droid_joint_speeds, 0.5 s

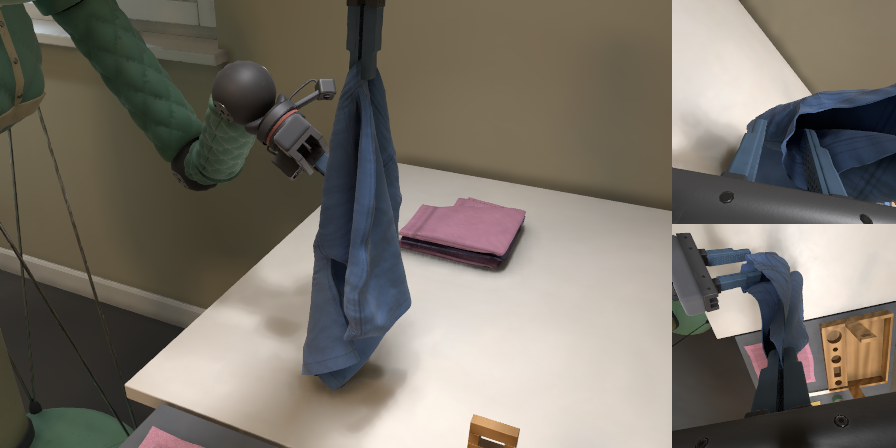R joints 92 35 -83 105 92 -102 -11, 749 -90 442, -1 -8 -100, 99 -16 0, 2. L joints 21 17 -39 125 -2 -78 72, 722 0 248, 82 -21 -53, 14 -83 55, 35. Torso joints 780. Base. Camera 903 -763 622, -23 85 -47, 96 26 0

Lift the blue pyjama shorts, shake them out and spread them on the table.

[0.00, 0.00, 0.00, 0.00, 0.00, 0.00, 0.00, 0.95, 0.00, -0.01, 0.00, -0.02, 0.00, 0.01, 0.00, 1.00, 0.000, 0.000, 0.000, 0.000]
